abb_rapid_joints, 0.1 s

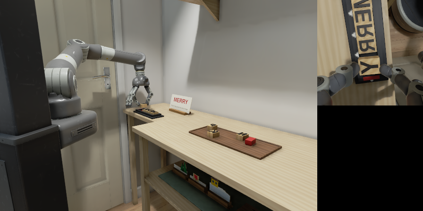R joints -39 67 -72 74 21 101 162, 684 2 69, -13 -12 -98, -75 66 2, 35, tips 0 -31 175, 30 94 176, 0 27 178, -30 95 176. Torso joints 637. Base. Camera -418 -599 306, 90 40 -20, 40 -92 -2
MoveAbsJ [-39.1,66.5,-72.4,74.5,20.9,101.2,161.9], vmax, fine, tool0;
g_MoveTo 35.2;
Set_thumb [0.0,-31.1,175.4];
Set_index [30.3,94.4,176.3];
Set_middle [0.0,27.4,177.8];
Set_ring [-30.3,95.0,176.0];
Set_torso [636.9];
Set_base [0.0,0.0,0.0];

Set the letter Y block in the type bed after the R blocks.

MoveAbsJ [-39.2,66.5,-72.2,74.7,21.1,100.6,161.2], vmax, fine, tool0;
g_MoveTo 20.6;
Set_thumb [0.0,-21.1,172.7];
Set_index [30.3,94.0,176.4];
Set_middle [0.0,12.5,172.8];
Set_ring [-30.3,94.7,176.1];
